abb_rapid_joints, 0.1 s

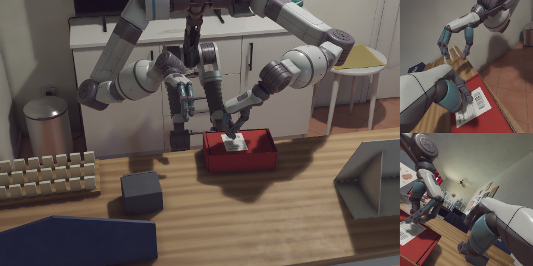R joints 44 36 -27 139 -13 -67 47, 678 -152 958, 69 2 -72, 72 2 69, 50, tips 22 23 153, 30 93 155, 6 93 155. L joints 101 37 -72 95 100 -66 -44, 723 9 894, 1 -5 -100, 6 100 -5, 0, tips 18 -67 144, 33 -55 151, 2 -64 155. Torso joints 392. Base. Camera 2258 -397 1902, -83 15 -54, 18 98 0
T_ROB_R: MoveAbsJ [44.0,35.9,-27.3,138.5,-12.7,-66.8,47.1], vmax, fine, tool0;
T_ROB_R: g_MoveTo 49.9;
T_ROB_R: Set_thumb [21.6,22.7,153.4];
T_ROB_R: Set_index [29.8,92.9,154.7];
T_ROB_R: Set_middle [5.5,93.1,154.6];
T_ROB_L: MoveAbsJ [100.6,36.8,-71.8,94.5,100.4,-65.8,-43.6], vmax, fine, tool0;
T_ROB_L: g_MoveTo 0.0;
T_ROB_L: Set_thumb [18.4,-67.5,144.3];
T_ROB_L: Set_index [32.7,-54.6,150.7];
T_ROB_L: Set_middle [2.3,-64.3,154.5];
Set_torso [391.8];
Set_base [0.0,0.0,0.0];

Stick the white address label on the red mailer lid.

T_ROB_R: MoveAbsJ [45.0,43.3,-22.2,137.5,-0.4,-63.6,47.1], vmax, fine, tool0;
T_ROB_R: g_MoveTo 50.1;
T_ROB_R: Set_thumb [21.8,22.6,153.4];
T_ROB_R: Set_index [29.7,92.5,154.6];
T_ROB_R: Set_middle [5.6,93.5,154.6];
T_ROB_L: MoveAbsJ [99.4,37.1,-72.1,94.8,100.1,-65.0,-44.1], vmax, fine, tool0;
T_ROB_L: Set_thumb [18.6,-62.4,145.8];
T_ROB_L: Set_index [33.4,-57.4,153.5];
T_ROB_L: Set_middle [4.3,-62.3,153.6];
